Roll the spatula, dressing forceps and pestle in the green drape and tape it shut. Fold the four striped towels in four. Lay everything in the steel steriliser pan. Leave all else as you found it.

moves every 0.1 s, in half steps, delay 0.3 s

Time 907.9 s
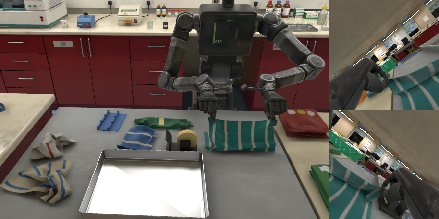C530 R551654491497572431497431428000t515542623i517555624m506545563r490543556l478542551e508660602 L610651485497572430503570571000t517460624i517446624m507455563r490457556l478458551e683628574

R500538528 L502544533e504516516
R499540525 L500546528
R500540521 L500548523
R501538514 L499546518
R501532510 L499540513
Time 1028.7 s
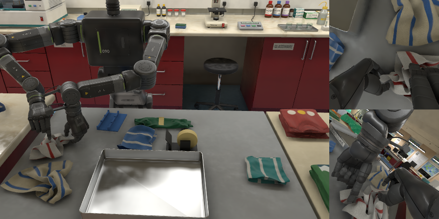C530 R389660472518591464540460418012t515528625i515566626m506544574r490540566l478539560e315597558 L403672487447577536436436543007t515469625i515437626m506457574r490460566l479461560e483614517

R507522492 L505500499t500494498i501506498m500500498r500500498l500500498
R504516493 L505500499t501489497i502510497
R505512496 L505500499m501500497r500500497l501499497
R504508498 L504502500m500500497r500500497
Lt501493498i501507498m500500497l501499498
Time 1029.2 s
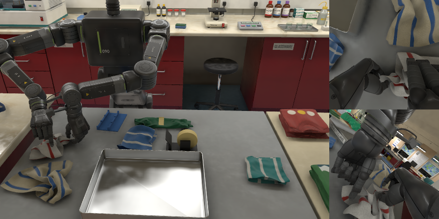C530 R391666470518591464540460418012t515528625i515566626m506544574r490540566l478539560e318602554 L404673486447577536436436543000t516460622i517446623m506457571r490460563l478461557e483614517

L503498502m500500497r500500497l500500498
Lt501492497i501508497m500500497l500500498
Li501508497m500500497r500499497l500500498
Lm500500497l500499498
Lr500499498
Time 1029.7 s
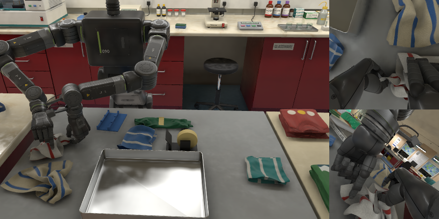C530 R391668469518591464540459418012t515528625i515566626m506544574r490540566l478539560e318603554 L404673486447577536436436543000t516460623i517446624m506456567r490460560l479460554e484614518

Lm500499498r500499498l500499499
Ll500499499
Lm500499499r499499499
Lr499499499
hold
R501496503 Lr500499500
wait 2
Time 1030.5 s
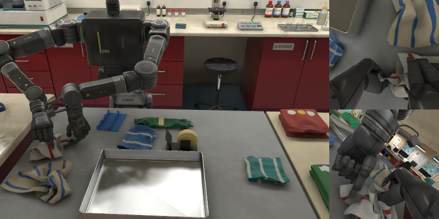C530 R391668469518591463540459418012t515528625i515566626m506544574r490540566l478539560e318603554 L404673486447577536436436543000t516460623i517446624m507455563r490457556l478458551e484614517

hold
R502494501
R503490499
R503488499
R503490499
hold
R502496501
hold
Rt500502500i500498500
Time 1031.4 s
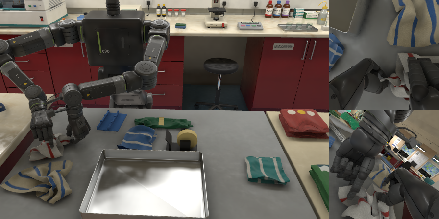C530 R391666469518591463540459418012t515528625i515566626m506544574r490540566l478539560e318602554 L404673486447577536436436543000t516460623i517446624m507455563r490457556l478458551e484614517

hold
R503496499t500503499i500498499
Rt500507498i500493498m500500499r500500499l500500499
R504498500t500502500i500497500m500500501r499500500l501500500
Rt500502500i500498500m500500499r500500499
Rt500506499i501494499m500500498r500500498l500500498
Rt500499500i500501500m499500500r501500500l500500501
Ri500502501m500500501r500500501l500500501
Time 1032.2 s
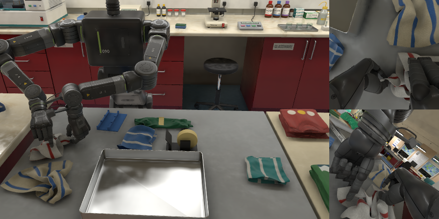C530 R392666468518591464540459418004t515533624i516561625m506544574r490540566l479539559e318602553 L404673486447577536436436543000t516460623i517446624m507455563r490457556l478458551e484614517

Rt500501500i500499500m500500501r500500501l500500501
Rt500500501i500500501
Rt500502500i500498499
Rt501506498i501493498m500500498r500500498l501500498
Rt499500500i499500500m500500501r500500501l501500500
R503496499t499498501i499503501m500500501r500500501
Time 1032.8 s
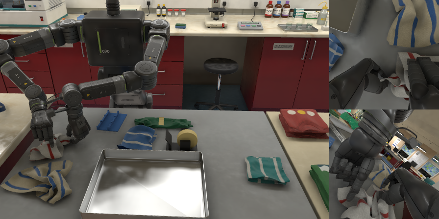C530 R392666468518591463540459418002t515534624i516559625m506544574r490540566l478539560e318602553 L404673486447577536436436543000t516460623i517446624m507455563r490457556l478458551e484614517

Rt500502500i500499500m500500501r500501500
R504498500t500500501i500499501r500501500
Rt500502500i500498500
Rt501507498i501494498m500500498r500500499l500500498
Rt500501500i500501500m500500501r500499500l499500500
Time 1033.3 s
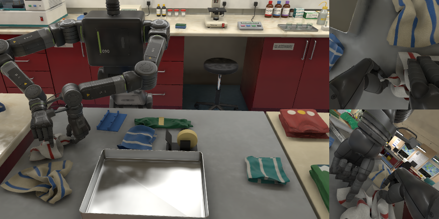C530 R392666468518591464540459418000t515537624i516556625m506544574r490540566l479539559e318602553 L404673486447577536436436543000t516460623i517446624m507455563r490457556l478458551e484614517

Rt500503501i500498501m500500501l500500501
Rl500500501
R504496500t500504500i501495500
Rt500507499i501493498
Ri501493498
Rt500506499i501496499
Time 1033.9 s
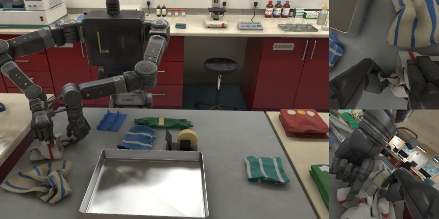C530 R392666468518591463540459418000t515539625i516555626m506544575r490540566l479539560e318602553 L404673486447577536436436543000t516460623i517446624m507455563r490457556l478458551e484614517

Rt500508497i501491497m500500499l500500499
Rt501513495i502485495m500500497r500500497l501500497
Rt501516494i503483494
Rm500500497r500500497l501501497
Rm500500497r500500497l501500498
Rm500500497r500500497l500500498
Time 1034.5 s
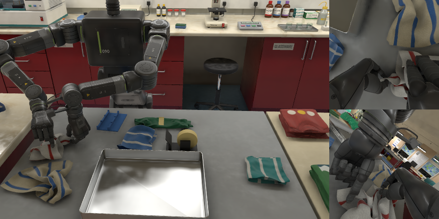C530 R392666468518591463540459418000t515540625i516554626m506544573r490540565l479539558e319602553 L404673486447577536436436543000t516460623i517446624m507455563r490457556l478458551e484614517

Rm500500497r500500497l500500498
Ri501485494m500500497r500500497l500500498
R501496503m500500497l500501498
R501492503m500500497r500501498l500501498
R499486502m500500497
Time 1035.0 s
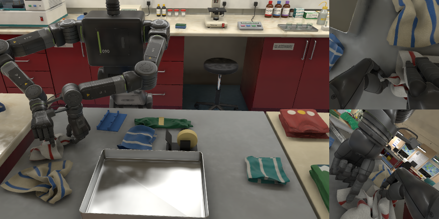C530 R392666468518591463540459418000t515539625i518551626m506544568r491540560l479540554e319602553 L404673486447577536436436543000t516460623i517446624m507455563r490457556l478458551e484614517

R498480503m500501498l500501499
R497478505m500501498r499501499l500501499
R499478506
R498478503r499501499
R501482503r500502499e498482499
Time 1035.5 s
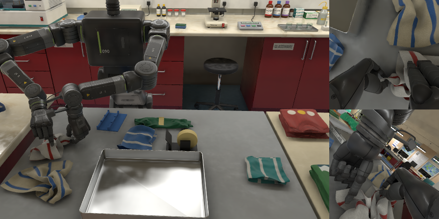C530 R392663468518591463540459418000t514540625i516552626m506544564r491541557l478541552e318600553 L404673486447577536436436543000t516460623i517446624m507455563r490457556l478458551e484614517

R501486503
hold
hold
hold
R502498501
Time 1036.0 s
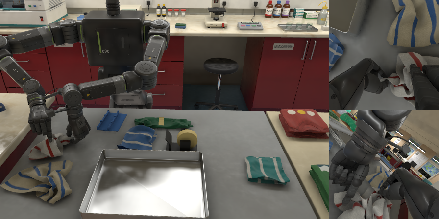C530 R391660469518591463540459418000t514540625i517552626m506545563r490543556l478542551e317597554 L404673486447577536436436543000t516460623i517446624m507455563r490457556l478458551e484614517

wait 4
R502492501501500498500 L506492501498504499500
R499486502 L509484501498506496500
R497476501505500496500 L514474499496508495500
R496470500506500494500 L517468498495510493500
R497462498507500492500 L525460496492514491500
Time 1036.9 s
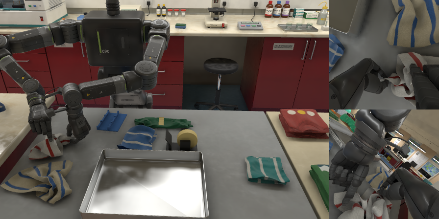C530 R391659469518591464540459418000t514540625i517552626m506545563r490543556l478542551e317597554 L405673486448577536437436544000t516460623i517446624m507455563r490457556l478458551e484614517

R496460500508500493500 L528454495490516490500
R497456498509500492500 L531450495490518490500
R497456498510500490500 L530450496491518488500
R498458499510500490500 L530452496489518487500
R500460500510500490500 L531452495488518489500
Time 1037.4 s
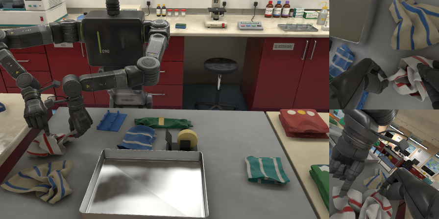C530 R390651468523592469538462415000t514540625i517552626m506545563r490543556l478542551e316590554 L410664485457583536437444554000t516460623i517446624m507455563r490457556l478458551e486609516

R503462502510502490500 L533454496489518491500e521462491
R504462500510504490500 L533454496489518491500
R506462501509504489500 L535456495486518492500
R506462501509504489500 L534456497486518492500
R510464503510504487500e509466501 L537456496486518492500
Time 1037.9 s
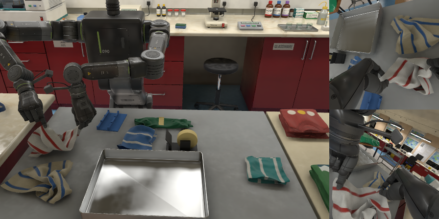C530 R390642468531592477534467412000t514540625i517552626m506545563r490543556l478542551e317578554 L418653483471590533442456568000t516460623i517446624m507455563r490457556l478458551e491601514

R512464503510504487500e506476501 L535456495488518493500
R514466504510504487500e503484502 L535458495488518493500
R516466505510504487500e503486502 L535460495486518492500
R517466503510504487500e501492503 L537458496486518492500
R519466504510504487500e496506502 L538458494486518492500
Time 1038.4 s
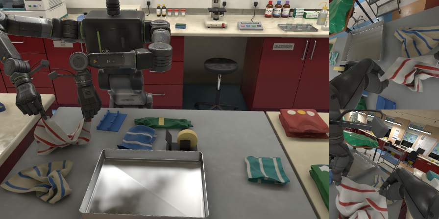C530 R392633468541590483527471408000t514540625i517552626m506545563r490543556l478542551e319569555 L426643481481595527451468581000t516460623i517446624m507455563r490457556l478458551e498593513

R518466506510504487500e494514503 L537458496486518492500
R518466506510504487500e491520504 L538458494486518492500
R518466506510504487500 L538458494488516493500
R519466504510504487500 L540456495487516495500
R519466504507504488500 L539458497487516495500
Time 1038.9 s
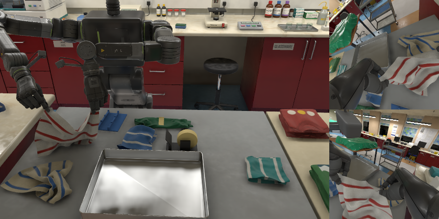C530 R396626469550586489521476405000t514539625i517551626m506545563r490543556l478542551e319569555 L435633479492598517463481591000t516460623i517446624m507455563r490457556l478458551e507586513

R519466504505506487500 L540458495484516495500
R519466507505506487500 L540456495484516495500
R519466507505506487500 L540456495485514498500
R522466506506506485500 L540456495485514498500
R522468506506508485500 L540458495485514498500
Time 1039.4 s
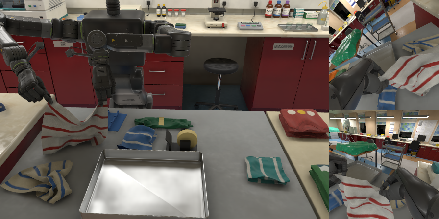C530 R400618470559581492514480403000t514539625i517551626m506545563r490543556l478542551e318570556 L445623477498600506475494597000t516460623i517446624m507455563r490457556l478458551e516580516

R524468507506508485500 L540456495485514498500
R524468507505506487500 L541456496485514498500e551478524
R526466508505506487500e508482498 L542456494485514498500e550482526
R526466508505506487500e510476499 L542456494485514498500
R528466507505506487500e511476497 L542454494484514500500
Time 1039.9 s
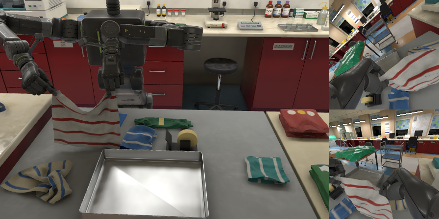C530 R405610471568573493506484401000t514539625i517551626m506545563r490543556l478542551e319567556 L454613475500600493487507599000t516460623i517446624m507455563r490457556l478458551e528576520

R528468507506506485500 L541456496485512498500
R526472508505506487500 L537462496487512499500
R519476507503504490500 L532468497489510498500
R515482506502504492500 L524474498491508499500
R511484504 L517480498493506500500
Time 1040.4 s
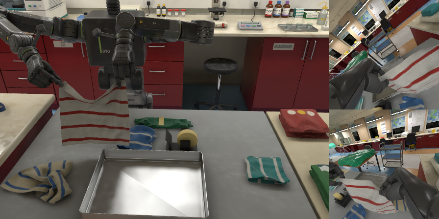C530 R412602472576565493500489401000t514539625i517551626m506545563r490543556l478542551e321563556 L464603473500598480499520598000t516460623i517446624m507455563r490457556l478458551e540573527

R507492504502502497500
R503496502
L501498503
hold
hold
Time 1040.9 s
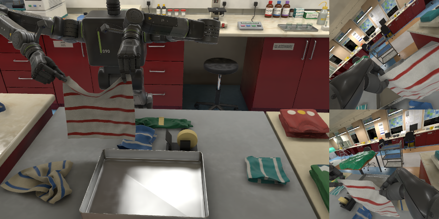C530 R415598473579561492497491400000t514539625i517551626m506545563r490543556l478542551e322561555 L469598472499597474504526597000t516460623i517446624m507455563r490457556l478458551e546573531

hold
hold
R499498502 L499498502
hold
hold
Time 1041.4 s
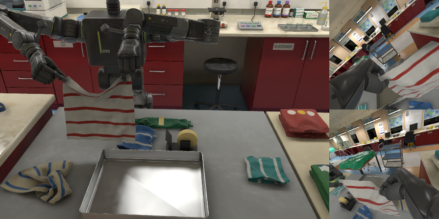C530 R415599473579561492497491400000t514539625i517551626m506545563r490543556l478542551e322561555 L469598472499597474504526597000t516460623i517446624m507455563r490457556l478458551e546573531

R501498503
hold
hold
hold
hold
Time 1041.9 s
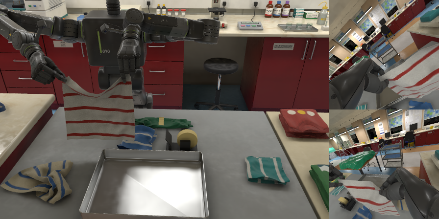C530 R415599473579561492497491400000t514539625i517551626m506545563r490543556l478542551e322561555 L469598472499597474504526597000t516460623i517446624m507455563r490457556l478458551e546573531

hold
hold
hold
hold
hold
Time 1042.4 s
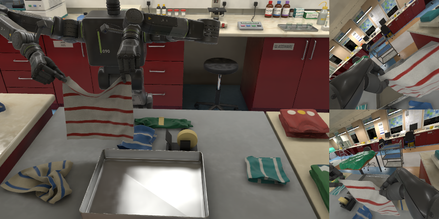C530 R415599473579561492497491400000t514539625i517551626m506545563r490543556l478542551e322561555 L469598472499597474504526597000t516460623i517446624m507455563r490457556l478458551e546573531

hold
hold
hold
hold
hold
hold
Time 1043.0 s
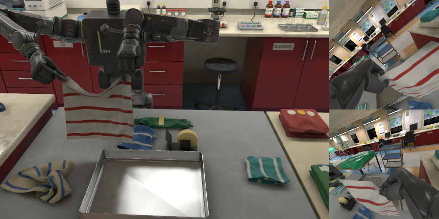C530 R415599473579561492497491400000t514539625i517551626m506545563r490543556l478542551e322561555 L469598472499597474504526597000t517460623i517446624m507455563r490457556l478458551e546573531

hold
hold
hold
hold
hold
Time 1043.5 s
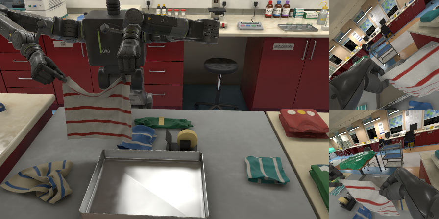C530 R415599473579561492497491400000t514539625i517551626m506545563r490543556l478542551e322561555 L469598472499597474504526597000t517460623i517446624m507455563r490457556l478458551e546573531

hold
hold
hold
hold
hold
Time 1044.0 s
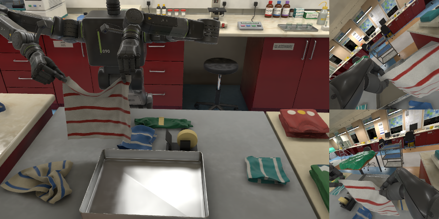C530 R415599473579561492497491400000t514539625i517551626m506545563r490543556l478542551e322561555 L469598472499597474504526597000t516460623i517446624m507455563r490457556l478458551e546573531

hold
hold
hold
hold
hold
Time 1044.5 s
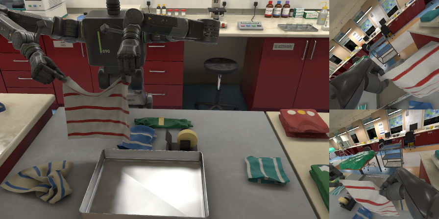C530 R415599473579561492497491400000t514539625i517551626m506545563r490543556l478542551e322561555 L469598472499597474504526597000t516460623i517446624m507455563r490457556l478458551e546573531

hold
hold
hold
hold
hold
